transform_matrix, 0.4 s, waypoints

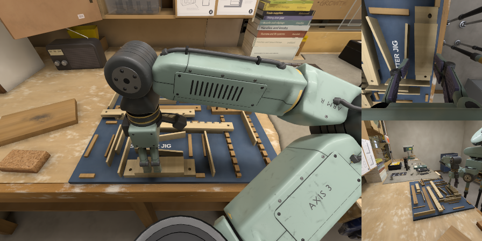R 469 74 77, 1 0 -100, -100 -4 -1, 58. Base. Head 0 44. Camera 238 0 432, 72 0 -69, 0 -100 0
matrix: 0.040 -0.999 0.011 0.469 -0.999 -0.040 0.004 0.074 -0.003 -0.011 -1.000 0.077; gripper: 0.058
base: 0.000 0.000 0.000
head: 0.001 0.767

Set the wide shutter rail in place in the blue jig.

matrix: 0.012 -1.000 0.002 0.464 -1.000 -0.012 0.001 0.070 -0.001 -0.002 -1.000 0.072
head: 0.002 0.767
